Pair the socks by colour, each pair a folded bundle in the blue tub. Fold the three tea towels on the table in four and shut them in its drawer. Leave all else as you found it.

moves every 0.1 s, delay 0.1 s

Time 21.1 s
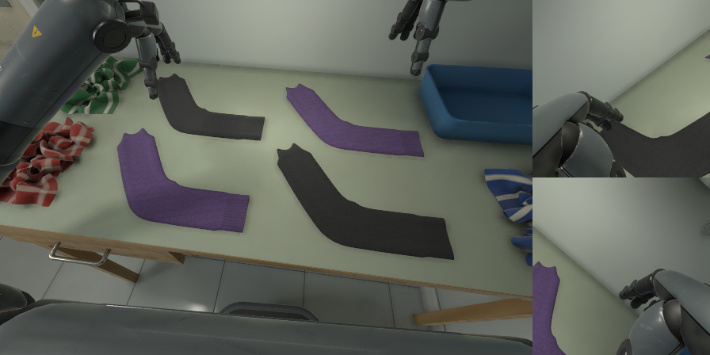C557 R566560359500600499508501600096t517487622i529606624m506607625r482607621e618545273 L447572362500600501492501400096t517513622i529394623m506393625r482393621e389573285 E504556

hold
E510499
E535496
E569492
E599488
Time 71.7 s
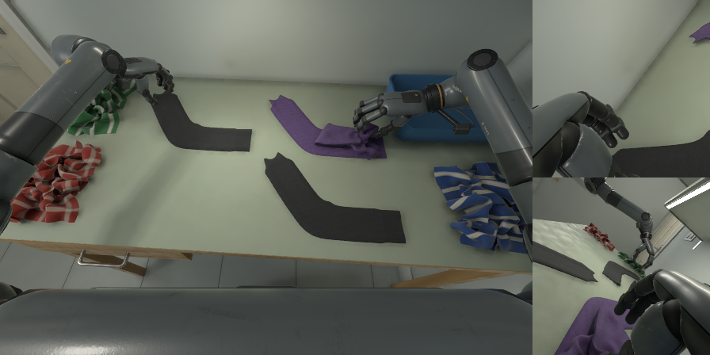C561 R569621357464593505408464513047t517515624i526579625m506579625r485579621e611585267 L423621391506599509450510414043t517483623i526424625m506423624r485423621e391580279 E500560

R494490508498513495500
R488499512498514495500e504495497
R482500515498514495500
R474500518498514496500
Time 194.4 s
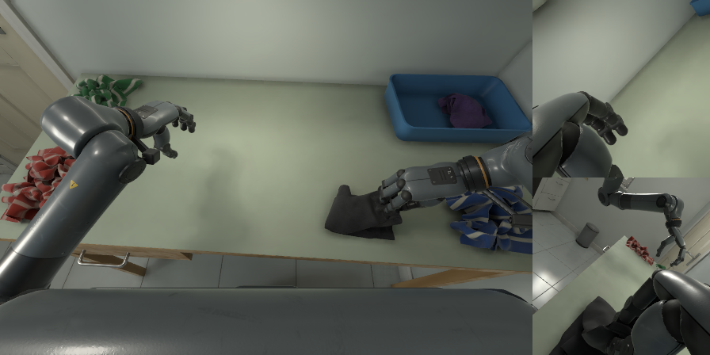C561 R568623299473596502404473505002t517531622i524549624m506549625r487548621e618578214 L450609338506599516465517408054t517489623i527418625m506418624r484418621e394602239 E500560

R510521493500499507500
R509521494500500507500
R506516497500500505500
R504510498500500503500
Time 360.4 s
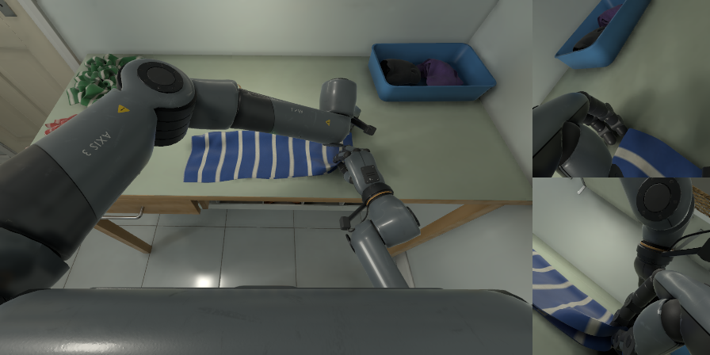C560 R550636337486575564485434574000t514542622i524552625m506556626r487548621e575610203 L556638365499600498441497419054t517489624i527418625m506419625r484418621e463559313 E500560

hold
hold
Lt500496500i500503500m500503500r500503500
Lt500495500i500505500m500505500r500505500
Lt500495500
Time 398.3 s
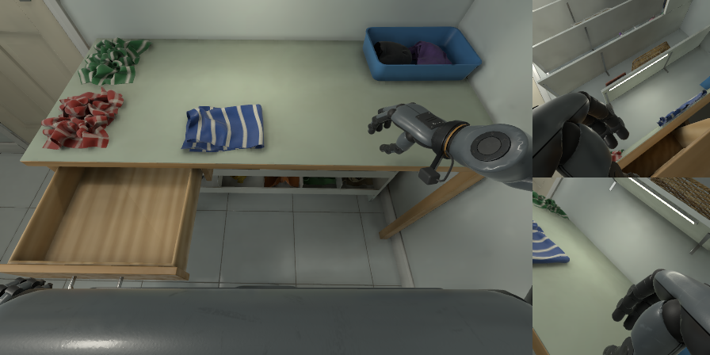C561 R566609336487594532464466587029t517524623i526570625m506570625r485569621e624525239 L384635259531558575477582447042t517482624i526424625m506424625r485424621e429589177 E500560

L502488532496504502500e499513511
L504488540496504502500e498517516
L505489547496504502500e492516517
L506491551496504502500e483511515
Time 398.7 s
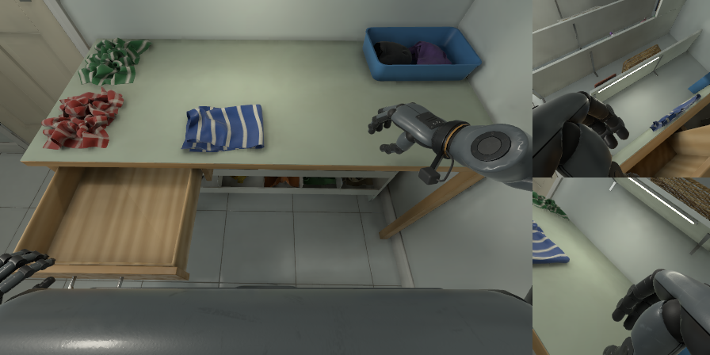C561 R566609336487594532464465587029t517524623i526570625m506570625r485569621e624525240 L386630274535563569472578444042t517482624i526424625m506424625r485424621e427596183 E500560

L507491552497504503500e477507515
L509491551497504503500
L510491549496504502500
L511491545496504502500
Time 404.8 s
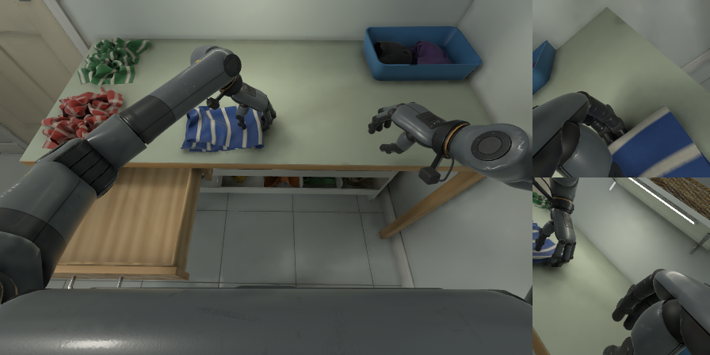C561 R566608336487594532464466587029t517524623i526570625m506570625r485569621e624525239 L491637375495600500400495492045t517485624i526426625m506420625r485426621e423584301 E500560

Lt500495500i500505500m500505500r500505500
Lt500495500i500505500m500505500r500505500
Lt500495500i500505500m500505500r500505500
Lt500495500i500505500m500505500r500505500
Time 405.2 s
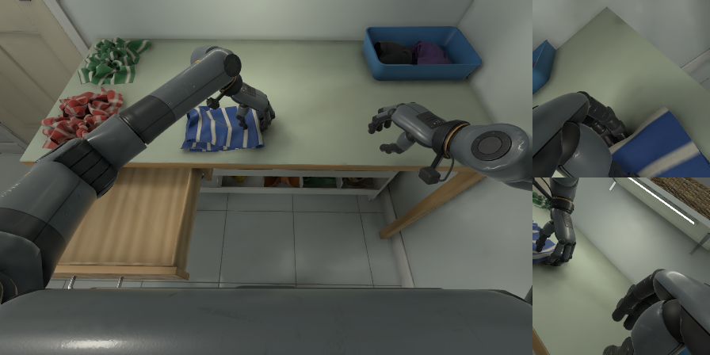C561 R566608336487594532464466587029t517524623i526570625m506570625r485569621e624525239 L491637375495600500400495492036t517480624i526431625m506425625r486432621e423584301 E500560

Lt500494500i499505500m500505500r500505500
Lt500494500i499506500m500505500r500505500
Lt500493500i499506500m500505500r500505500
Lt500493500i499506500m500505500r500505500
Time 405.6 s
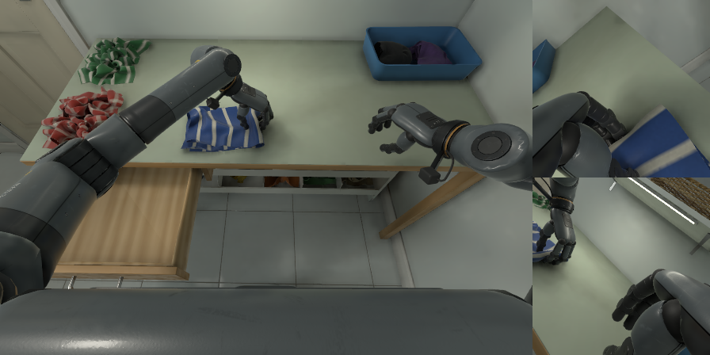C561 R566608336487594532464466587029t517524623i526570625m506570625r485569621e624525239 L491637375495600500400495492025t517475624i525436625m506431625r486437621e423584301 E500560

Lt500493499i499507499m500505500r500505500
Lt500492499i499507500m500505500r501506500
Lt500492499i499506500m500505500r501506500
Li499506500m500506500r501506499
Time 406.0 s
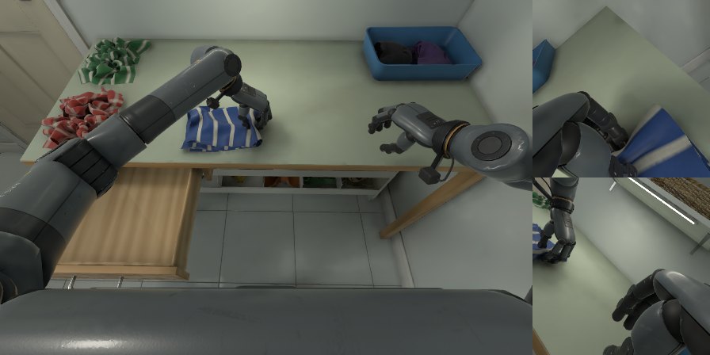C561 R566608336487594532464466587029t517524623i526570625m506570625r485569621e624525239 L491637375495600500400495492011t516468624i524444626m506438625r487443622e423584301 E500560

Lt501494500i499508499m500506500r501507499
Lt501493499i499508498m500506499r501507499
Lt501492499i500504499m500507499
Lt501497499m500507499r500504500
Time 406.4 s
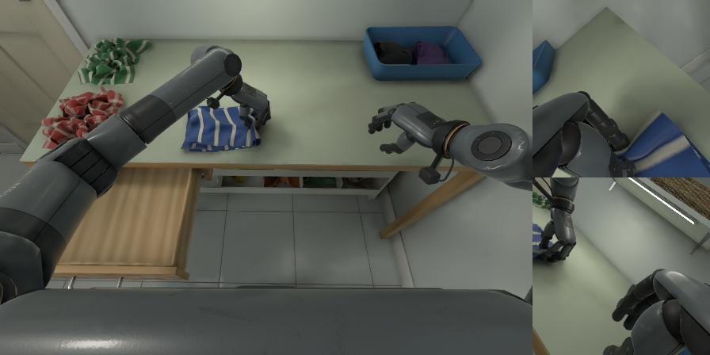C560 R566608336487594532464465587029t517524623i526570625m506570625r485569621e624525239 L491637375495600500400495492005t516467625i524448625m506443625r487450621e423584301 E500560

hold
Lm500507499
Lm500507499
Lt501490498i500506498m500503498
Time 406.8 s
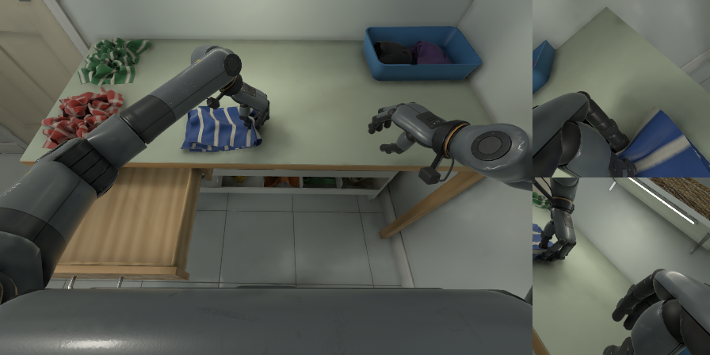C561 R566608336487594532464465587029t517524623i526570625m506570625r485569621e624525239 L491637375495600500400495493004t516468625i524448625m506447626r487452621e423584301 E500560

Lt502479493i499512495m500505496
Lt503469488i499518492m500508495
Lt504468486i498520491m500509495
hold
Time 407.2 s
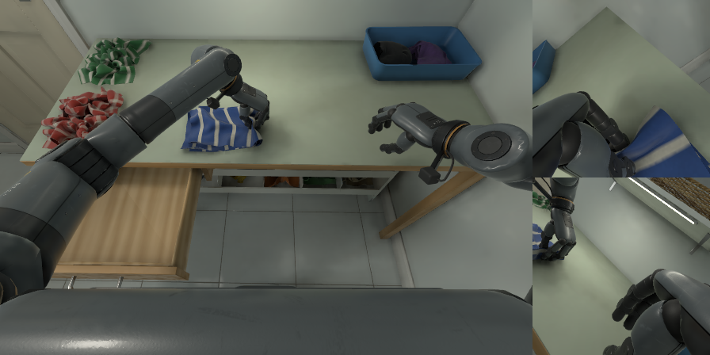C560 R566608336487594532464465587029t517524623i526570625m506570625r485569621e624525239 L491637375495600500400495492000t516464624i524448625m506447625r487452621e423584301 E500560

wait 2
L498499501
L497495500
L495486500
L494477499
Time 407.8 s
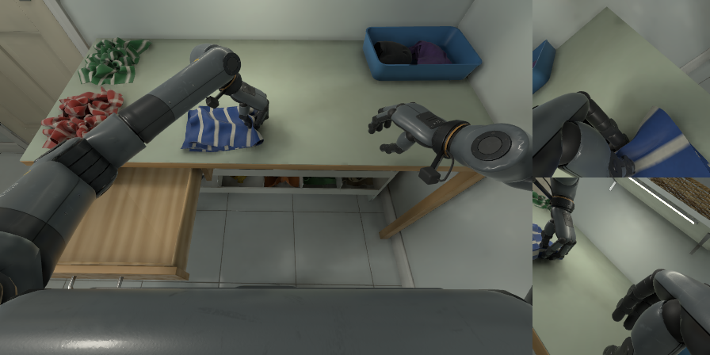C561 R566609336487594532464466587029t517524623i526570625m506570625r485569621e624525239 L490636374495600500400495492000t516464624i524448626m506448625r487452621e421583301 E500560

L492473498
L490473497
L488473497
L488473498
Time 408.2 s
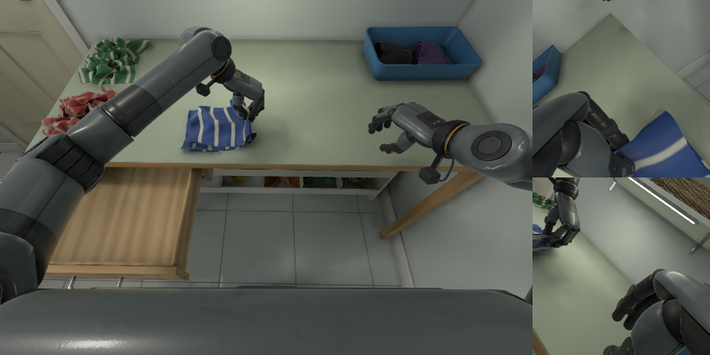C561 R566608336487594532464466587029t517524623i526570625m506570625r485569621e624525239 L486623373495600500400495492000t516464624i524448625m506448625r487452621e416580300 E500560

L486471497
L484469495500501499500
L481468494500500498500
L478468493499500498500e481487494
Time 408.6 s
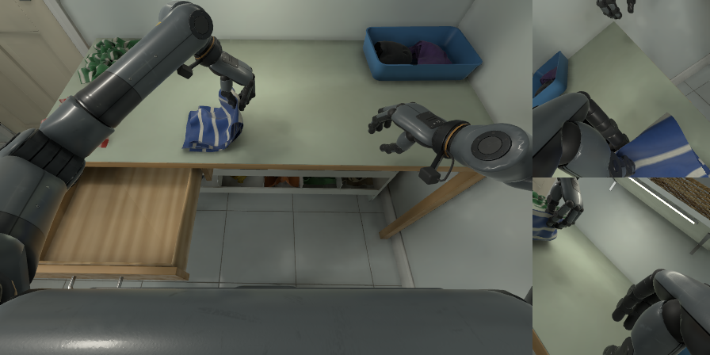C561 R566608336487594532464466587029t517524623i526570625m506570625r485569621e624525239 L480611372496600501400496493000t516464624i524448625m506448625r487452621e410577299 E500560

L476468492499500498500
L474467491
L473470490499500498500
L473473490
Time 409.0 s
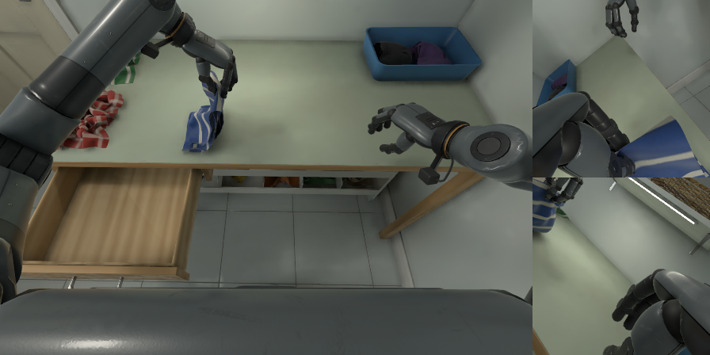C561 R566609336487594532464466587029t517524623i526570625m506570625r485569621e624525239 L469597368499600501400499492000t516464624i524448625m506448625r487452621e402572295 E500560

L471476489500501499500
L470478487
L468479485
L467479484
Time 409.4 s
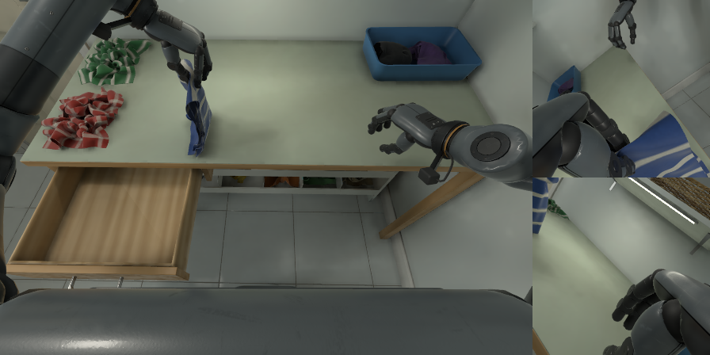C561 R566609336487594532464466587029t517524623i526570625m506570625r485569621e624525239 L457587363500600501400500493000t516464624i524448625m506448625r487452621e393568289 E500560

L465480482
L464482481499501500500
L462485480
L462487480
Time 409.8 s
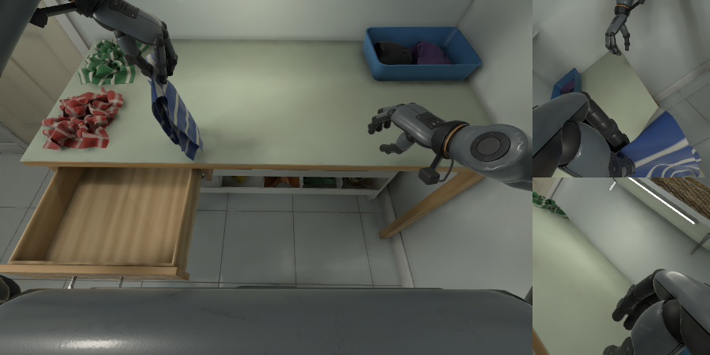C561 R566609336487594532464466587029t517524623i526570625m506570625r485569621e624525239 L441579355500600501400500494000t516464624i524448625m506448625r487452621e385565280 E500560

L463491480
L463495480
L462498479499501500500
L461501478
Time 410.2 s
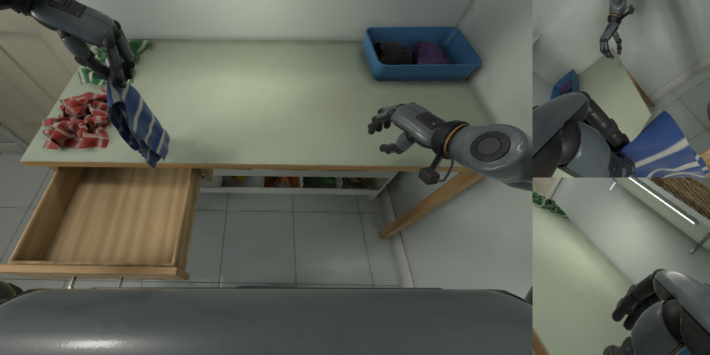C561 R566609336487594532464466587029t517524623i526570625m506570625r485569621e624525239 L425575346500600501400500494000t516464624i524448625m506448625r487452621e378562269 E500560

L460502477
L459503476e490494470
L458504476e491492470
L458505475500501500500e492486470
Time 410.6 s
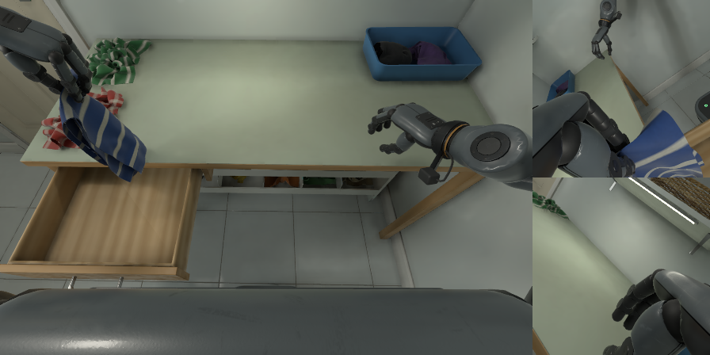C561 R566609336487594532464466587029t517524623i526570625m506570625r485569621e624525239 L405576335500600501400500495000t516464624i524448625m506448625r487452621e374559256 E500560

L459505476e494489473
L460506477e496490477
L462507479e497490479
L465508482499501500500e498488482
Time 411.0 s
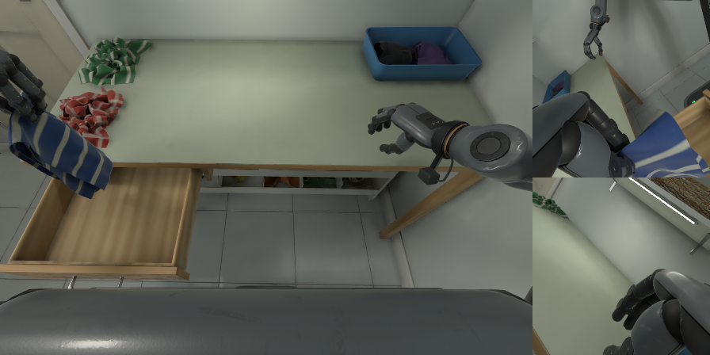C561 R566609336487594532464466587029t517524623i526570625m506570625r485569621e624525240 L390578326500600501400500496000t516464624i524448625m506448625r487452621e371555244 E500560

L469508485e499489486
Re500500499 L472508488e499492491
L475511491e499492493
L477514492e500493496
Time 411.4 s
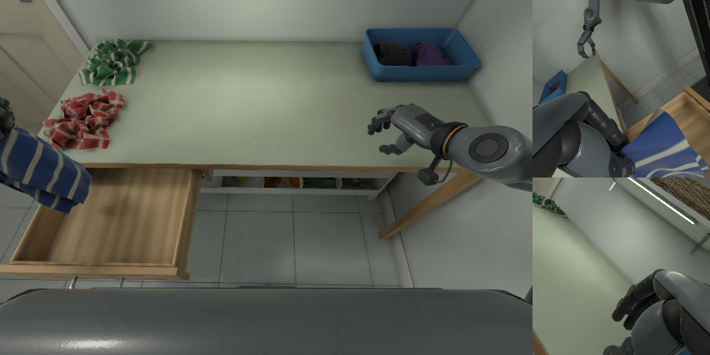C561 R566609336487594532464466587029t517524623i526570625m506570625r485569621e624525239 L377582320501600501400501497000t516464624i524448625m506448625r487452621e371551240 E500560

L479517493e500497497
L481523494e500503498
L482527495e500506500
L484529495
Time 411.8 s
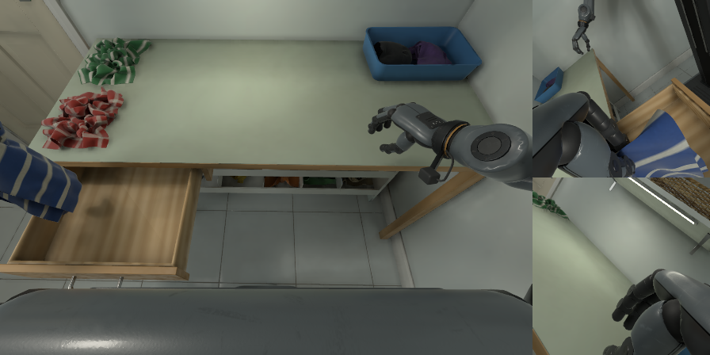C561 R566608336487594532464466587029t517524623i526570625m506570625r485569621e624525239 L368590318501600500400501497000t516464624i524448625m506448625r487452621e371551239 E500560

L486531496
L488531497
L492524499
L496514500
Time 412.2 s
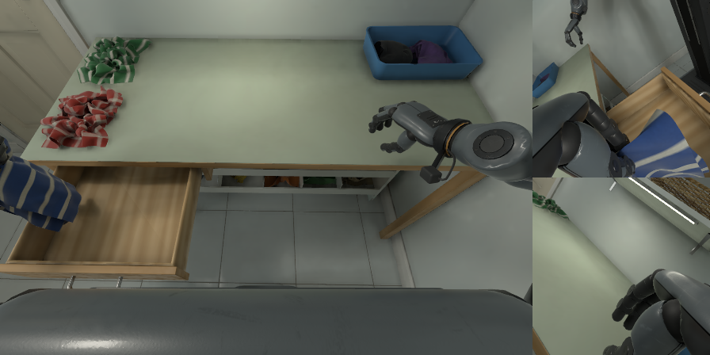C561 R566608336487594532464466587029t517524623i526570625m506570625r485569621e624525239 L362604316501600500400501497000t516464624i524448625m506448625r487452621e371556239 E500560

L499506500
hold
hold
L500500500
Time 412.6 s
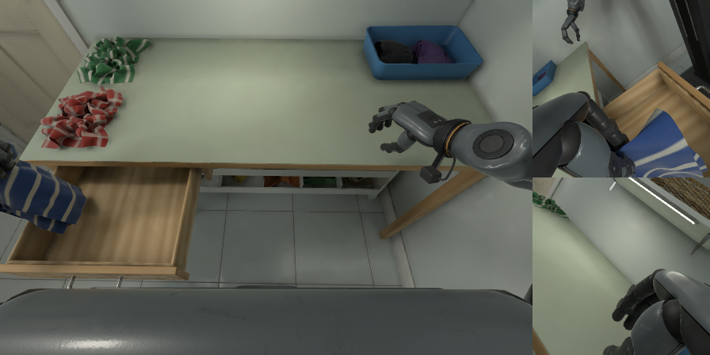C561 R566608336487594532464466587029t517524623i526570625m506570625r485569621e624525239 L361605316500600500400500497000t516464624i524448625m506448625r487452621e371556239 E500560

hold
hold
hold
hold
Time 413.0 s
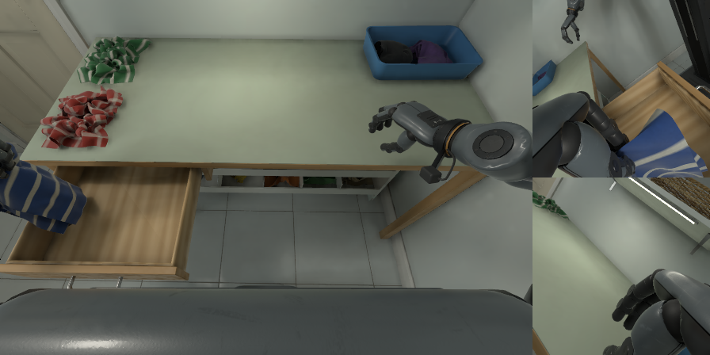C561 R566608336487594532464466587029t517524623i526570625m506570625r485569621e624525239 L361605316500600500400500497000t516464624i524448625m506448625r487452621e371556239 E500560

hold
hold
hold
hold
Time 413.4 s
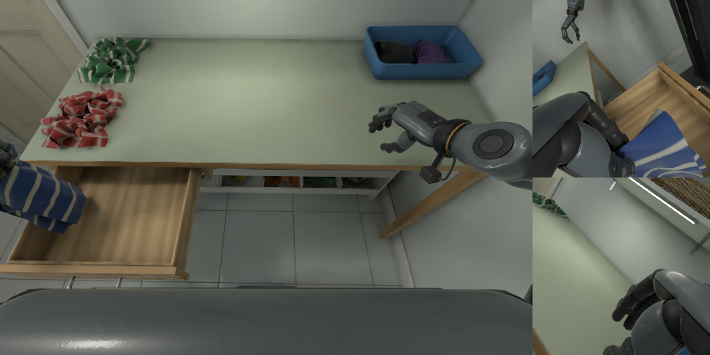C561 R566608336487594532464466587029t517524623i526570625m506570625r485569621e624525239 L361605316500600500400500497000t516464624i524448625m506448625r487452621e371556239 E500560

hold
hold
hold
hold
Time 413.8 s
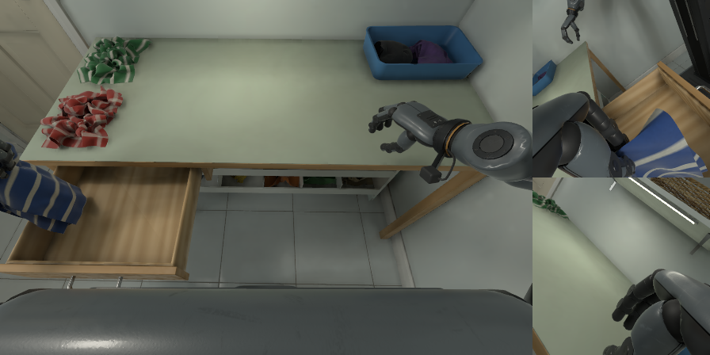C561 R566608336487594532464466587029t517524623i526570625m506570625r485569621e624525239 L361605316500600500400500497000t516464624i524448625m506448625r487452621e371556239 E500560

hold
hold
hold
hold
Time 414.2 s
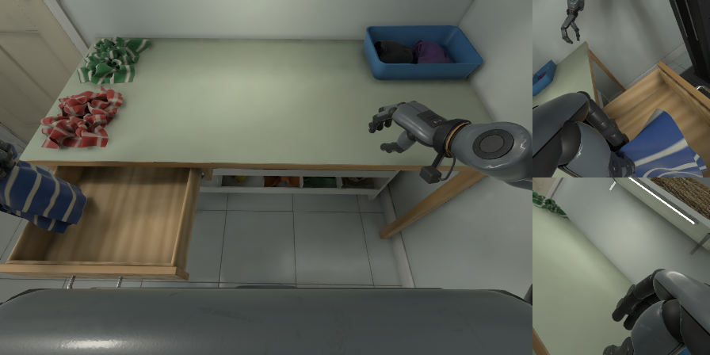C561 R566608336487594532464466587029t517524623i526570625m506570625r485569621e624525239 L361605316500600500400500497000t516464624i524448625m506448625r487452621e371556239 E500560

hold
hold
hold
hold
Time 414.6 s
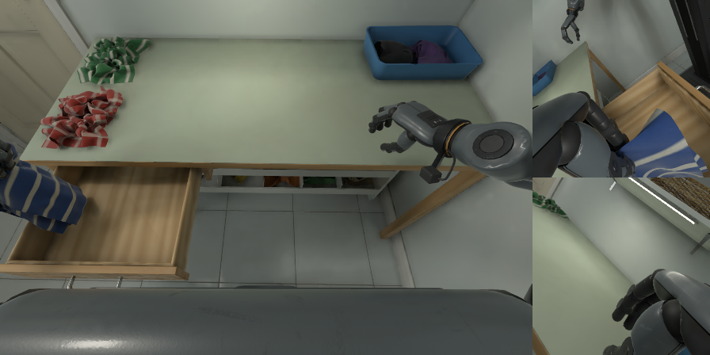C561 R566608336487594532464466587029t517524623i526570625m506570625r485569621e624525239 L361605316500600500400500497000t516464624i524448625m506448625r487452621e371556239 E500560

hold
L501503499
L501507499
L503513500
L505518500
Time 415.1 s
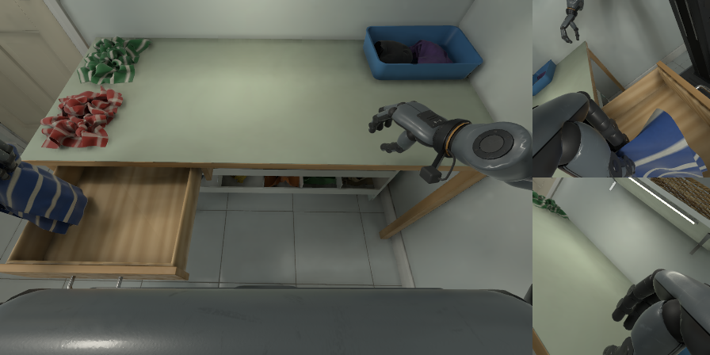C561 R566608336487594532464466587029t517524623i526570625m506570625r485569621e624525239 L361608316500600500400500497000t516464624i524448625m506448625r487452621e372558239 E500560

L506520499e501505498
L507520499
L508519499
L510519499
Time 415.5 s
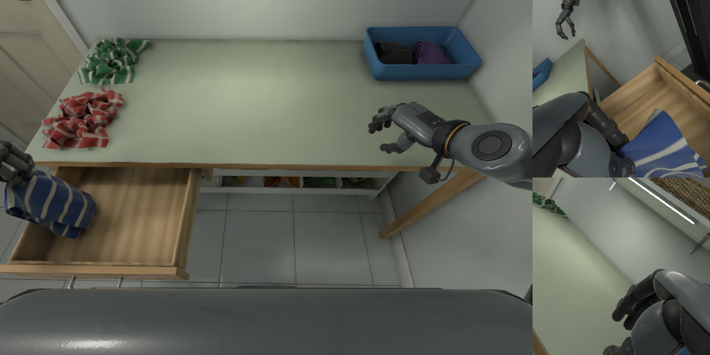C561 R566608336487594532464465587029t517524623i526570625m506570625r485569621e624525239 L364617316500600500400500497000t516464624i524448625m506448625r487452621e372562238 E500560

L511517500
L513516500
L515515500
L516515500
